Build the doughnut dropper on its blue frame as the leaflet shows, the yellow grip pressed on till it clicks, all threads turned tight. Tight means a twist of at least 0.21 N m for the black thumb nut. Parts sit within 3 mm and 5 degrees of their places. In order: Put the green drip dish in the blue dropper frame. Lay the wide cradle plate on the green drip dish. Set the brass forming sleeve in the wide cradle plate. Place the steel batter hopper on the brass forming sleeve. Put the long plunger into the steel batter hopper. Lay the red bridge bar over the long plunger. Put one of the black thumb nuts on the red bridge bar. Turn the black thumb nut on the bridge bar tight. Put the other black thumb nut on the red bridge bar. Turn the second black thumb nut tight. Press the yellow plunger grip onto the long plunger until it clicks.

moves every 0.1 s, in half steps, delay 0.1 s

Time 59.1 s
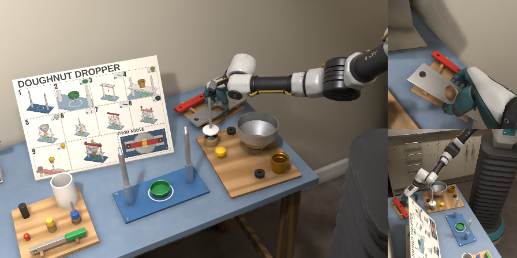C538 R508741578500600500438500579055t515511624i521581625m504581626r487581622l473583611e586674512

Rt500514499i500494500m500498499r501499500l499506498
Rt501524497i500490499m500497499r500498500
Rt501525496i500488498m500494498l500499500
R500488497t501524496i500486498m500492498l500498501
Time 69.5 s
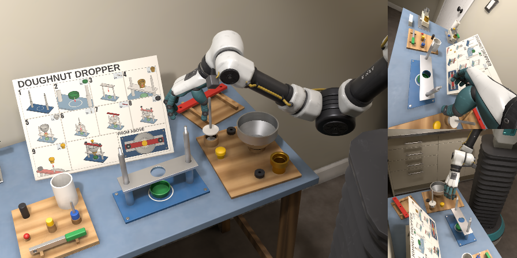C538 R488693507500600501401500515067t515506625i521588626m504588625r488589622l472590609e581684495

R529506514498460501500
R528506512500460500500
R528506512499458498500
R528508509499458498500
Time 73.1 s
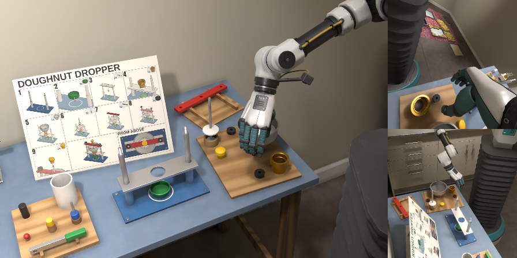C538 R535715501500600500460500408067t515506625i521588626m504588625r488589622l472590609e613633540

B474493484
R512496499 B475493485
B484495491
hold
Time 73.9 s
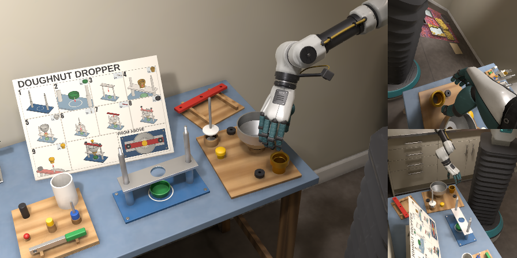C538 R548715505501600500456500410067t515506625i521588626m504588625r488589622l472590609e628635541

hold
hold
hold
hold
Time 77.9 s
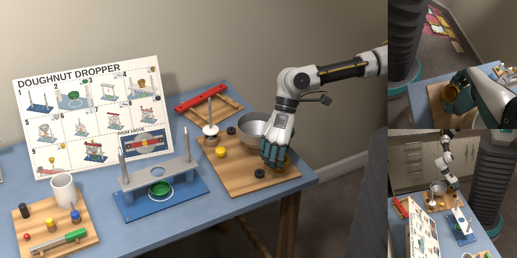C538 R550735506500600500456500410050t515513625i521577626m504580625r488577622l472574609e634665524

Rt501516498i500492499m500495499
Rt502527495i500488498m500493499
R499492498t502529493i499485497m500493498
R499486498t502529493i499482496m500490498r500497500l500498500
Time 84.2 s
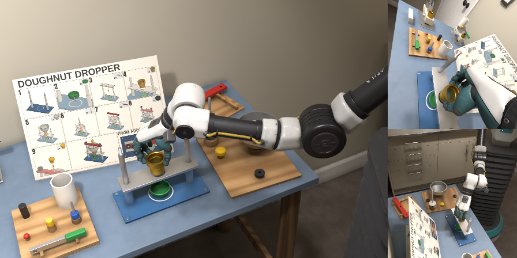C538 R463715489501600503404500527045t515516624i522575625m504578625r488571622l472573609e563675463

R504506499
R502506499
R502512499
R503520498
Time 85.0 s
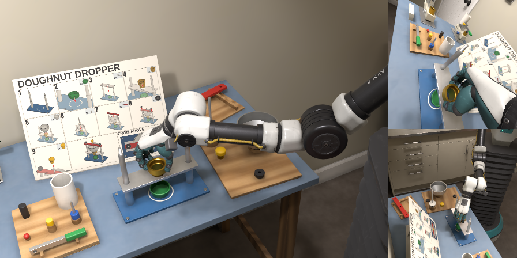C538 R463722489501600503404500527045t515516624i522575625m504578625r488571622l472573609e564676463

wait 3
R500496497t500515498i499492499m501494499r500498500
Rt501500500i500499500m500499500r500499500
Rt500498500i500502500m500502500r500502500l500502500
Rt500497500i500504500m500504500r500505500l500505500
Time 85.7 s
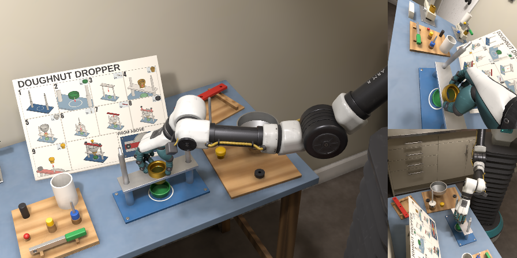C538 R463723489501600503404500527047t515515625i522575626m504578625r487571622l472573609e564676463

Rt500491500i500511500m500511500r500514500l500514500
Rt500490500i500511500m500510500r500515500l501513500
Rt500494500m500504500l501508500
Rt500499500
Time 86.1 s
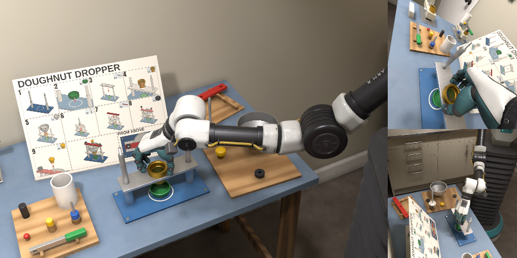C538 R463723489501600503404500527067t515505625i522586626m504589625r487585622l472587609e564676463

R503490498i499500500l500501500
R503480498t500501500l500502500
R503466498t500488500i500512500m500513500r500513500l500510496
R503456498t500482499i500518499m500519500r500516500l500513494
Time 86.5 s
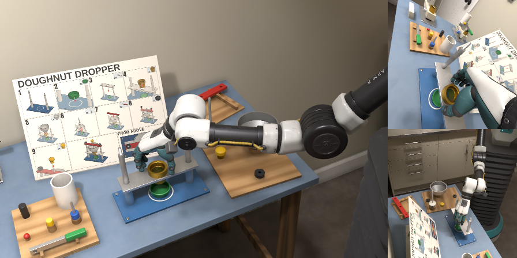C538 R463722489501600503404500527067t515506625i521587626m504587626r487588622l472589609e564676463

R513452501t500485498
R532454507500502500500r500508499
R559454518500506500500l499507496
R584454526498508501500i500501500
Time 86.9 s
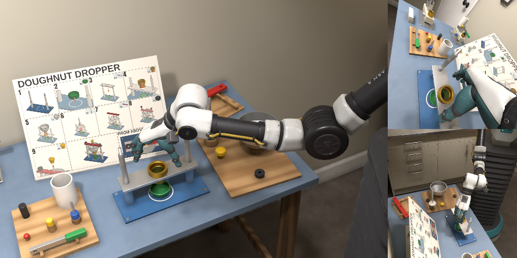C538 R465714489501600503404500528096t515488623i521605624m504606626r487604622l473598605e565677463

R601456537498508501500
R610466545
R611478554499504498500l499504498
R608490561
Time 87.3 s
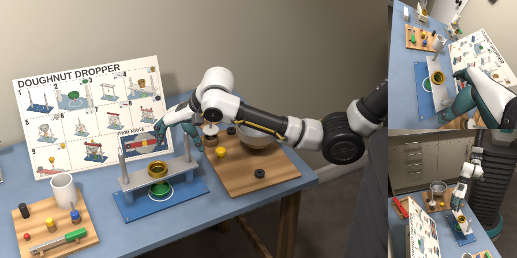C538 R482707496500600502405499532096t515488623i521605625m504606626r487607621l473601604e578685467

R606498565499502498500
R606502568498504501500
R605506566498510501500
R605508566500516500500
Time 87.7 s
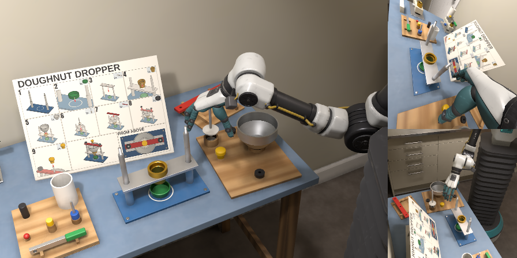C538 R505707510500600501406499535096t515488623i521605625m504606626r487607621l472604602e603690489

R602512566499520498500
R599516568499526498500
R591520564497528500500
R579522554500526500500
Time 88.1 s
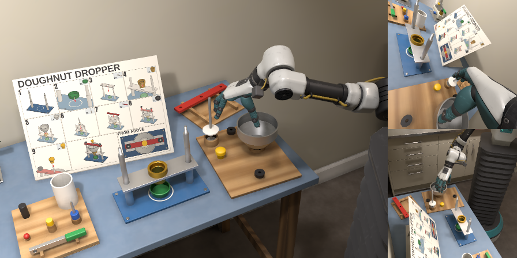C538 R522709522500600501411500545096t515488623i521605625m504606626r487607621l472605602e621683505

R560526541500520500500
R539530524500514500500
R518530512
R507524503500504500500
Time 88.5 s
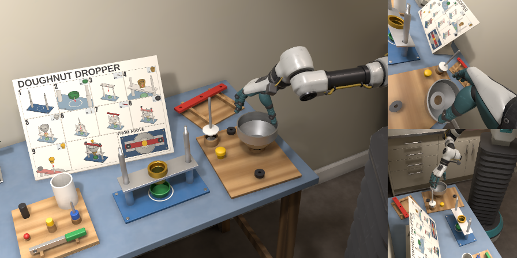C538 R534714531500600500418500557096t515488623i521605625m504606626r487607621l472605602e635671519

R500516500
R499510498
hold
hold
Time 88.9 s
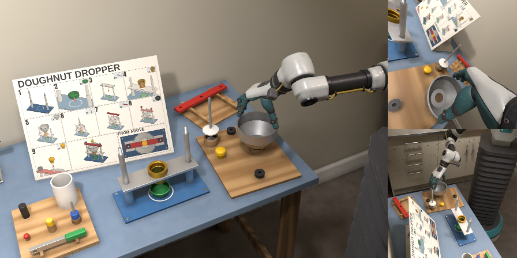C538 R535718531500600500419500559096t515488623i521605625m504606626r487607621l472605602e636672517

hold
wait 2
R496498498
R496500498
hold
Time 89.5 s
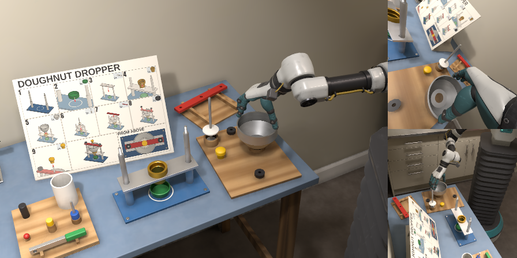C538 R535719531500600500419500559096t515488623i521605625m504606626r487607621l472605602e636673516

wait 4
Rt500497499i500505498m500502499
Rt500489495i500514493m500508495r500505498l500502499
Rt498483490i500521487m500515490r500511494l499507495
Rt500481486i500521485m500517488r500520487l498513489
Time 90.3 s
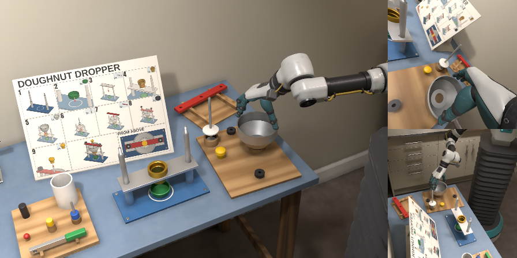C538 R535719531500600500419500559096t515483621i521608623m504609624r487608621l472605602e636673516

Rt499487488i500515487m500516487r500515489l498515486
Rt499493493i500506493m500510492l499512489
Rt499497497i500502497r500506494
Rt501499499l499505495
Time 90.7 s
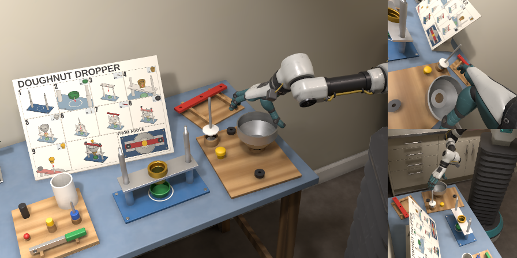C538 R535719531500600500419500559096t514465607i521630608m504629609r487626609l471619591e636673516

Rt502503503i500495504m500495504r500497503l501499501
R498506497t501504504r500496504l501498502
R498514497t500504504i500496504m500495504r500495504
R498526497t500503503i500501500m500501500r500498502
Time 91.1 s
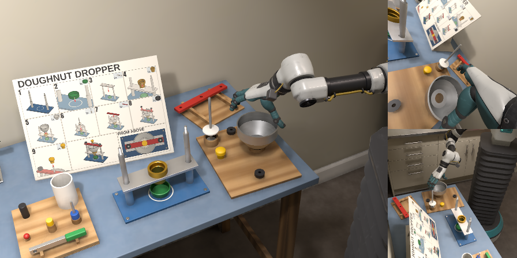C538 R535720531500600500419500559096t515467610i521625611m504626612r487626609l471619590e636675514

R498532497t500505502i500498501m500499500
R499528496t500501501i500497502m500498502
R499520496t500503502i500496502m500498501
Rt500510506i500493504m500497502
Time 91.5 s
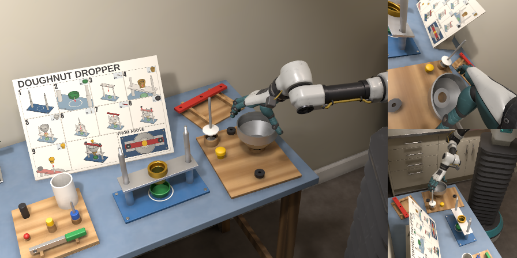C538 R535725531500600500419500559096t515471612i521624612m504625613r487624611l472618591e635678510

Rt500499500i500500501m500500501
Rt500502501i500499501m500498501
Rt500508504i500496502m500496502r500493504l500496504
Rt501519508i500490505m500493503r500493505
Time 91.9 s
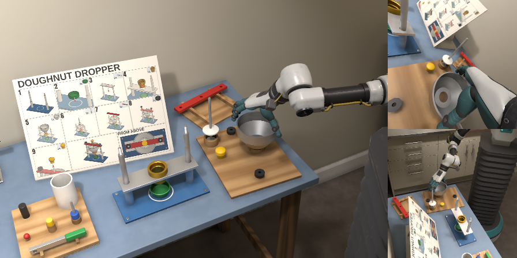C538 R535726531500600500419500559096t515474615i521620614m504622615r487624611l471618591e635679509

Rt500498499i500498502m500497503r500495503l500496504
Rt500492496i500493506m500491508r500488507l500489508
Rt500491495i500505497m500491507r500488507
Rm500489506l500494505
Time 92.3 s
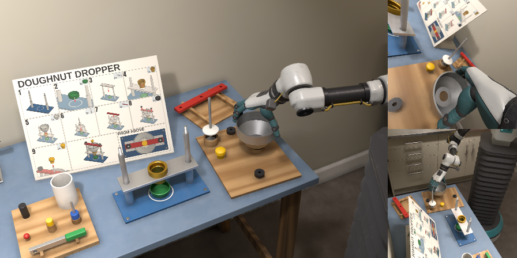C538 R535726531500600500419500559096t515477617i521616618m504617619r487616616l472612597e635679509

R499498498t500509504i500496501m500501498r500501500l500502499
Rt500519508i500487506m500500497
Rt501526509i500483507m500498498
Rt501519506m500492501
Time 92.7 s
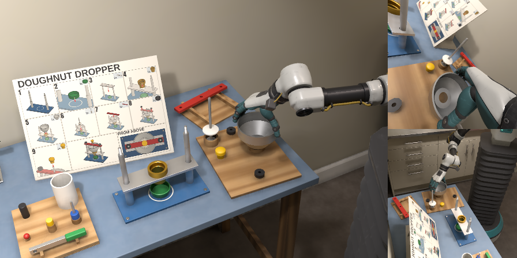C538 R534726531500600500419500559096t515480618i521612619m504612622r487610620l471607600e635679509

Rt500519505i499486505m500488503r500498501l500498501
R499490498t499520505i499484506m500486504r500496502l500496502
R499480498t499521504r500495502
R499464498i499484505r501494501
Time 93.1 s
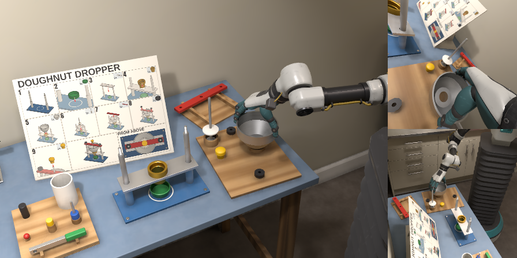C538 R535726531500600500419500559096t516483620i521611621m503611622r487610620l472606601e635678510

R499454498
R500456497t497520504m501487502r501496501
R500470497
R498482497
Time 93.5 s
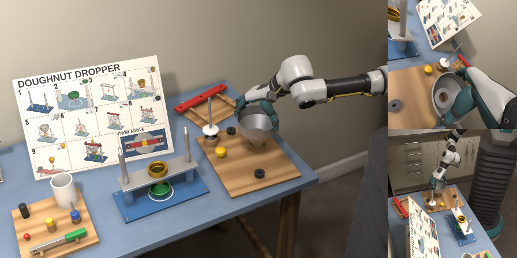C538 R535719531500600500419500559096t517483620i521611621m503611623r487609620l471604602e636674515

Rt496520504m501486502
hold
Rt495519503
hold
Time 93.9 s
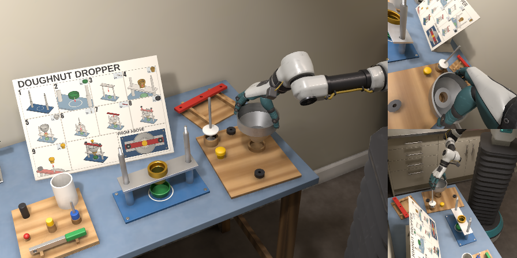C538 R535717531500600500419500559096t516483620i521611621m503611623r487609621l471604602e636673517

R499490498
R499480498
R495466493t496518503m502485502r501495501
R489454484500502500500
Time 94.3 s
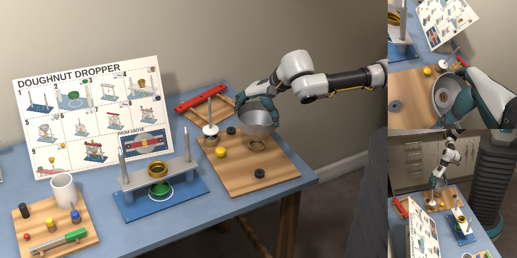C538 R535715531500600500419500559096t516483620i521612621m504611623r487609621l471604602e636671518

R475448464500504500500
R458448444500508500500t496517503m501484502
R443450425500508500500
R433452415500506500500
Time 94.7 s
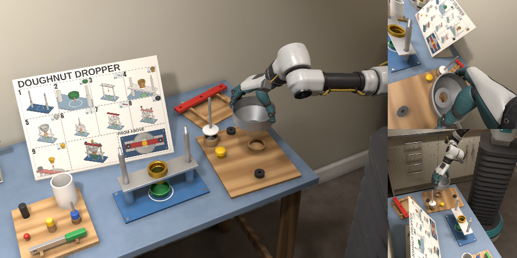C538 R530707524499600500421500562096t515483620i522611621m504611623r487609620l471604602e629677513

R430450410
R427448409499494498500
R427446412499486498500
R426444418500476500500
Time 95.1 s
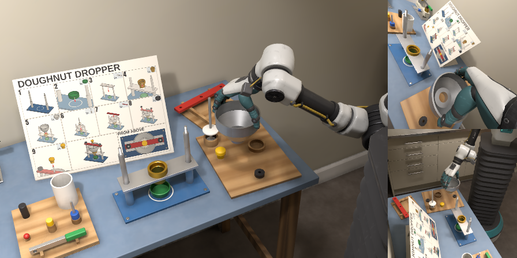C538 R516698508500600499421500561096t515483620i522611621m504611623r487609620l471604602e605692483

R423440422500470500500
R421438426500464500500t496516503i498484504m501483503
R416444432498464501500
R406454442500466503500
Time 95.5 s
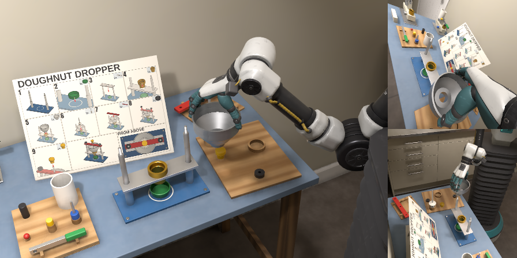C538 R502687493500600499410501544096t515483620i521611621m504611623r487609620l471604602e584689465

R395468454500470503500
R388488476500480503500
R388510493498488501500
R394526508
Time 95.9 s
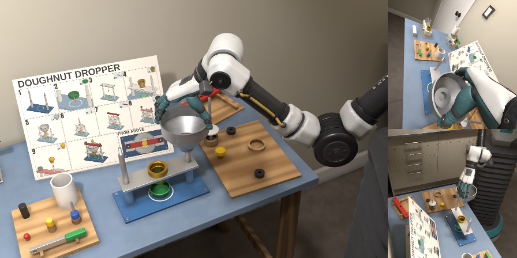C538 R481683486500600499404500528096t515482620i521611621m504611623r487609620l471604602e569680460

R408536515
R430540515
R454544510
R479548505
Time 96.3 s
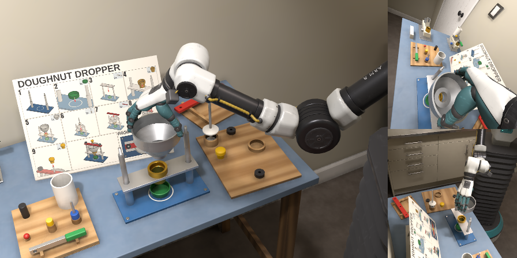C538 R464691488500600498404501526096t515482620i521611621m504611623r487608620l471604602e559671464

R494546502
R503534500t497517503i498486504r502495502
R503520500
R503508498
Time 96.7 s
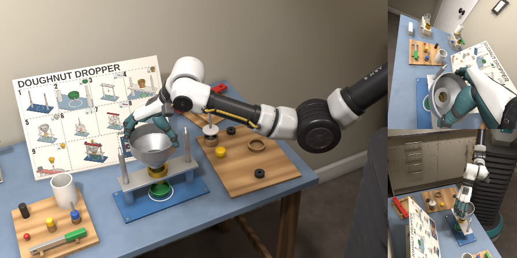C538 R463699489500600498404500527096t515482620i521611621m504611623r487609621l471604602e560673464

R503502498r502493502
hold
hold
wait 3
R503494498
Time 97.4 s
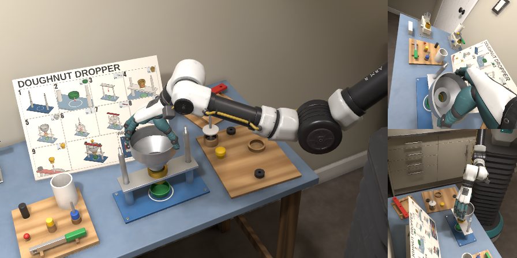C538 R463700489499600498404500527096t516483620i521611621m504611623r488608621l471604602e561673464

R504494499
hold
hold
Rr501492502
hold
hold
R502494496
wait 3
